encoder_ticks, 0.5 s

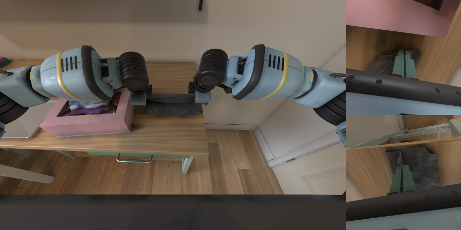R joints 117 30 -87 105 64 -85 -15, 572 -101 55, 43 1 -90, -90 0 -43, 2. L joints 119 30 -90 106 63 -93 -11, 564 133 53, 42 15 -89, 90 2 43, 2. Torso joints 372. Base. Head 0 52. Camera 202 0 406, 62 0 -79, 0 -100 0
3383,2387,1056,3240,2775,1081,1882,2,3401,2390,1025,3255,2763,994,1920,2,372,0,0,2048,2048,2640

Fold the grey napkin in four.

3358,2411,1030,3331,2678,1086,1959,0,3385,2390,991,3332,2679,965,2011,0,372,0,0,2048,2047,2640
